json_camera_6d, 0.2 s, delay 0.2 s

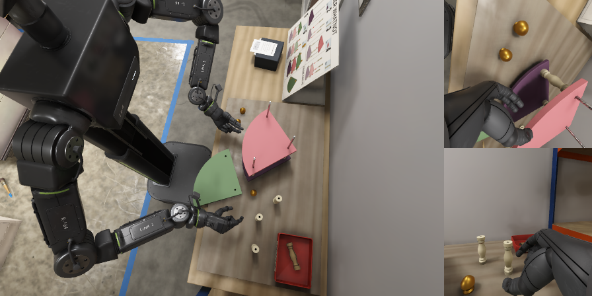R 49 234 813, 71 -16 69, 66 49 -57, 26, tips 12 13 104, 12 66 105, 6 36 63, -8 34 56, -18 33 50. L 67 -82 889, 78 51 -36, -19 -36 -92, 35, tips 12 -15 104, 20 -63 106, 5 -63 105, -8 -34 55, -18 -33 50. Base. Camera 941, -8 -34 -94
{"right": {"position": [0.049, 0.234, 0.813], "rotation": [0.246, -0.859, -0.449, 0.660, 0.488, -0.571], "gripper": 0.026, "thumb": [0.012, 0.013, 0.104], "index": [0.012, 0.066, 0.105], "middle": [0.006, 0.036, 0.063], "ring": [-0.008, 0.034, 0.056], "little": [-0.018, 0.033, 0.050]}, "left": {"position": [0.067, -0.082, 0.889], "rotation": [0.596, -0.782, 0.181, -0.188, -0.355, -0.916], "gripper": 0.035, "thumb": [0.012, -0.015, 0.104], "index": [0.020, -0.063, 0.106], "middle": [0.005, -0.063, 0.105], "ring": [-0.008, -0.034, 0.055], "little": [-0.018, -0.033, 0.050]}, "base": [0.000, 0.000, 0.000]}

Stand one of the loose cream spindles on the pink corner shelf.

{"right": {"position": [0.110, 0.275, 0.817], "rotation": [0.406, -0.682, -0.608, 0.675, 0.672, -0.304], "gripper": 0.026, "thumb": [0.012, 0.013, 0.104], "index": [0.012, 0.066, 0.105], "middle": [0.006, 0.037, 0.062], "ring": [-0.008, 0.034, 0.056], "little": [-0.018, 0.033, 0.049]}, "left": {"position": [0.068, -0.082, 0.889], "rotation": [0.596, -0.782, 0.182, -0.188, -0.356, -0.915], "gripper": 0.036, "thumb": [0.013, -0.015, 0.104], "index": [0.020, -0.064, 0.106], "middle": [0.005, -0.064, 0.105], "ring": [-0.008, -0.034, 0.055], "little": [-0.018, -0.033, 0.049]}, "base": [0.000, 0.000, 0.000]}
